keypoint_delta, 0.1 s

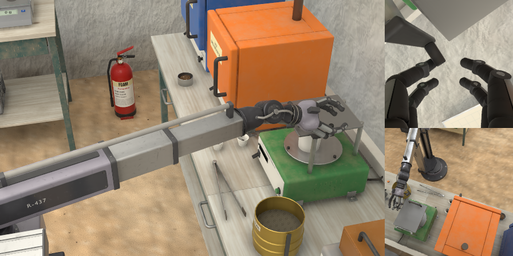R 434 957 1300, 92 30 26, -7 -52 85, 36, tips 18 -26 147, 18 26 146, -18 26 147, -18 -26 147. Camera 1288, -1 60 80, 100 1 0

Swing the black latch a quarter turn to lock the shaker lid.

R507504508496511497497507505i500500500m500500500r500500500
